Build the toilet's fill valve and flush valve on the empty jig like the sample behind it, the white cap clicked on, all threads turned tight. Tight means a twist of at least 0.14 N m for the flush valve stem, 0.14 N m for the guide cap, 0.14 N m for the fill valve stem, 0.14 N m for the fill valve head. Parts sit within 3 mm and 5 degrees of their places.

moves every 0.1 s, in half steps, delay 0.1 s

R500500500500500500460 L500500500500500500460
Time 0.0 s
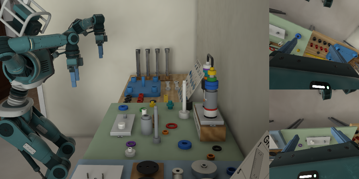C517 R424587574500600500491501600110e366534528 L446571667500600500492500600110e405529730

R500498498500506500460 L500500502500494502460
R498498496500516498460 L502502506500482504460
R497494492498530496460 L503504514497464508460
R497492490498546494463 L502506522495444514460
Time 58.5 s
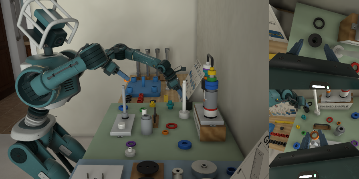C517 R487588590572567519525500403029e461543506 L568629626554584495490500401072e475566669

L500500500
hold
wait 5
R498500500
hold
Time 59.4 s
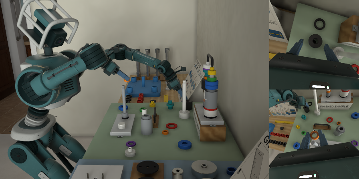C517 R487588590572567519525500403029e461543506 L568629627554584495491500400072e476566669

hold
hold
R483502507
R469508514
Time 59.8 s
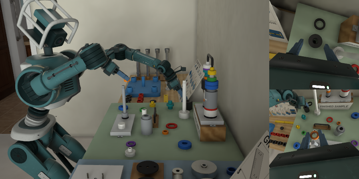C517 R487588590572567519525500403029e461543506 L568629626554584495491500400072e476566669

R471520514
R483530507
R494536504
R498540500
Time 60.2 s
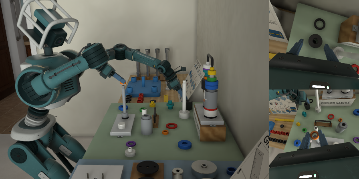C517 R481593592572566519525500403029e462543510 L568629627554584495491500400072e476566669

R500560500
R500582500e519536515
R500596500e521544520
R500602500e523552520
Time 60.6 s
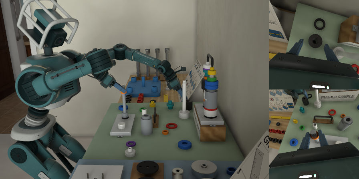C517 R482607593572567519525500403029e465549513 L568629626554584495491500400072e476566669

R498602500e520556524
R498596498
R498572498
R500544500
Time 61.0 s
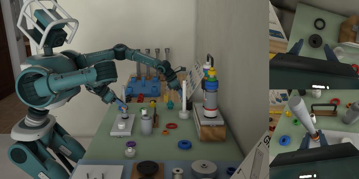C517 R481627593572567519525501403029e470561518 L568629627554584495491500400072e476566669

R500520500
R500506498498500500517
hold
hold
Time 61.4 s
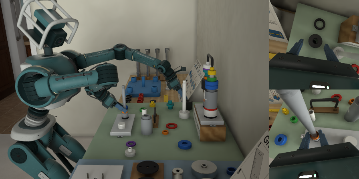C517 R481631592572567519525500403035e470565519 L568629627554584495491500400072e476566669

hold
hold
hold
R492484499
R484462497500498502500
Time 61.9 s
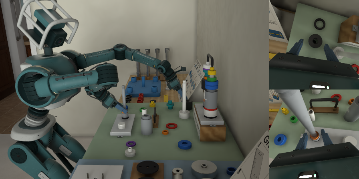C517 R481631592572567519525500403046e470565519 L568629627554584495491500400072e476566669

R474430496500492506500e486448475
R468402494499486512500e475430454
R472384494499480516500e465428433
R486378495499476520500e456434422
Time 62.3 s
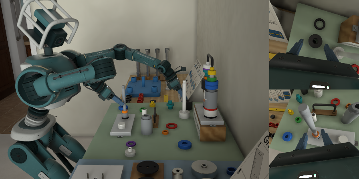C517 R476618591568570522531500405046e468555514 L568629627554584495491500400072e476566669

R510378495497472520500e456454420
R535382493497468520500e461478427
R559394490497462518500
R577410488499460514497
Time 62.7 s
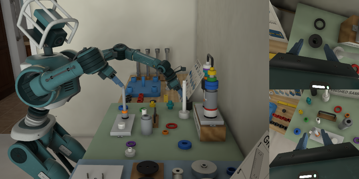C517 R478592590552579532549503413046e459545498 L568629627554584495491500400072e476566669

R587438488499456508500
R589468491500452504500
R574512500500452500500
R556554508498456496500
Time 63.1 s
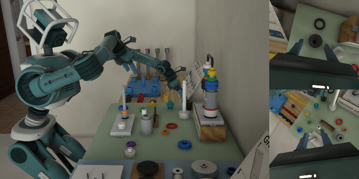C517 R495578588533583545573507432043e459551492 L568629627554584495491500400072e476566669

R537594517496460496500
R522618524496466496500
R512628525496472494500
R506628523496476494500
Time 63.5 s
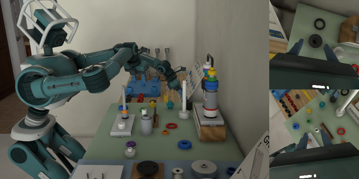C517 R504594591520583551590505457043e464564495 L568629627554584495491500400072e476566669

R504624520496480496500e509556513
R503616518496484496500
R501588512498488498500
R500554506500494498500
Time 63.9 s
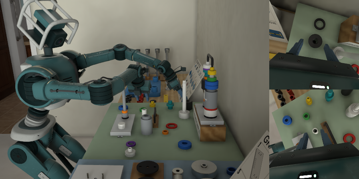C517 R505621596515584552596501471043e466577498 L568629626554584495491500400072e476566669

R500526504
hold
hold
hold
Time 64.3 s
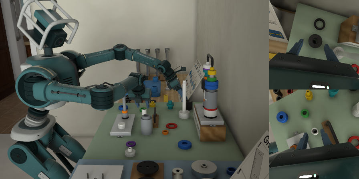C517 R505628597514584553597500474043e467581499 L568629627554584495491500400072e476566669

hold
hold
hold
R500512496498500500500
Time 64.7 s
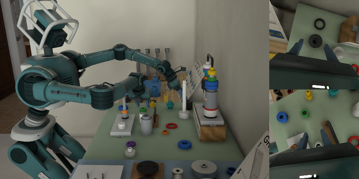C517 R505628597514584553596500474043e467581499 L568629627554584495491500400072e476566669

R503526492498500500494
R503544492
R500554496
R500550498
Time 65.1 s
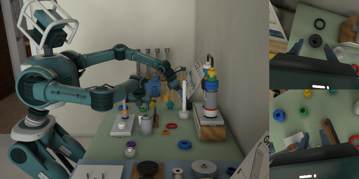C517 R505633596514584552596500474037e466584499 L568629627554584495491500400072e476566669

R500536500
R500518500
R500506500500500500481
hold
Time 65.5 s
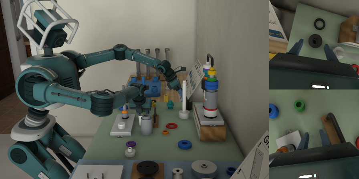C517 R506641596514584552596500474037e466588499 L568629627554584495491500400072e476566669

hold
hold
hold
hold
R500500500500500500525
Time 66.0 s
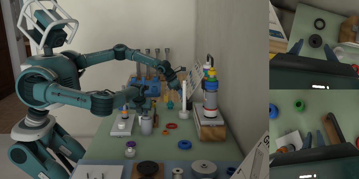C517 R506641596514584552596500474018e466588499 L568629627554584495491500400072e476566669

hold
hold
hold
hold
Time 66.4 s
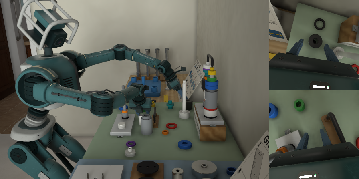C517 R506641596514584552596500474043e466588499 L568629627554584495491500400072e476566669

hold
R500492500
R500480500
R498462496
R495446488
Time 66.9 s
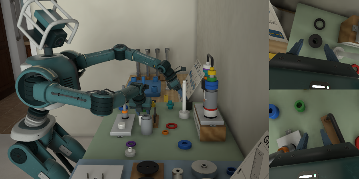C517 R506640596514584552596500474043e466587499 L568629627554584495491500400072e476566669

R495444482
R496458480
R495478486
R498492494
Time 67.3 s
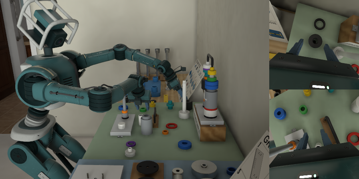C517 R505629592514584552596500474043e465582495 L568629627554584495491500400072e476566669

R500498500
hold
hold
hold
R495498486502508498500
